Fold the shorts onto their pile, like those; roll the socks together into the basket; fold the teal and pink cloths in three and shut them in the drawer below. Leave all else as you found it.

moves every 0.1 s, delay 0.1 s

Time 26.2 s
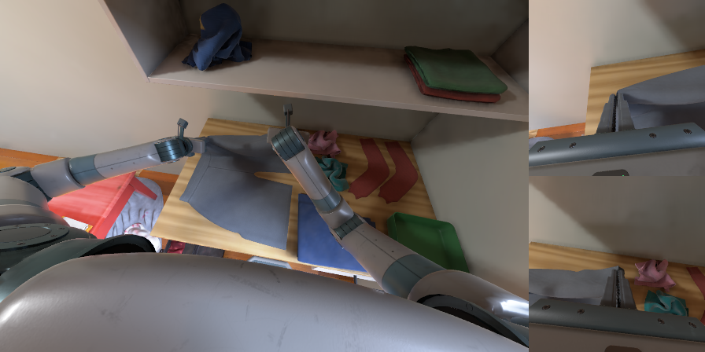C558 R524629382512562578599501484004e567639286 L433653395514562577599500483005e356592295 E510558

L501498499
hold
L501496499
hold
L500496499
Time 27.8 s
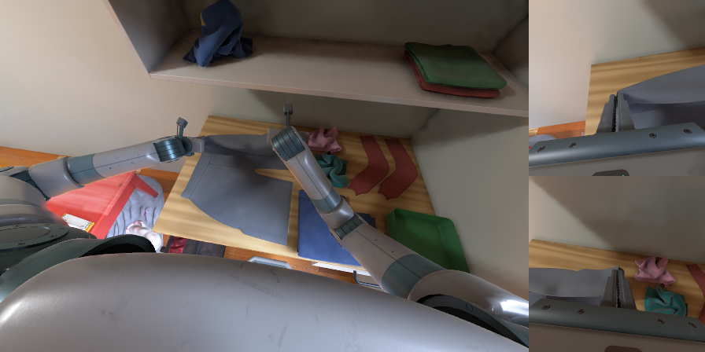C558 R524629381512562577599501484004e567639284 L432652394514563577599500483005e355591292 E510558

B437500500
B439500500
B444500500
B454500500
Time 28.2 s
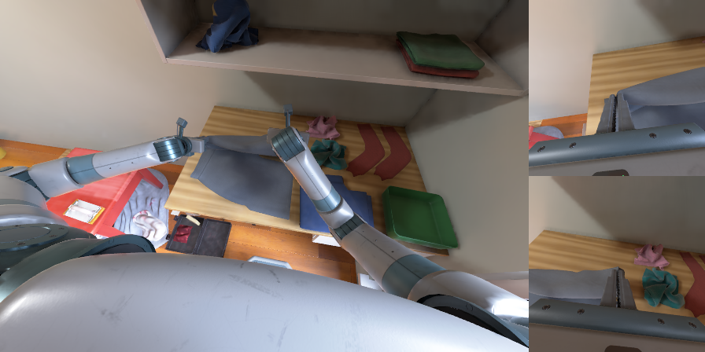C558 R524629382512561578599501484004e567639285 L433651396514562577598500483005e356591293 E510558

B466500500
B482500500
hold
hold
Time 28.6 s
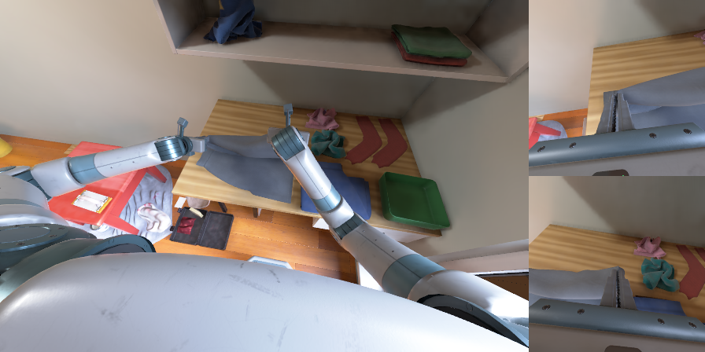C558 R524629383512561578599501484004e568639289 L433652396514562577598500483005e357592297 E510558

L501500501
hold
hold
hold
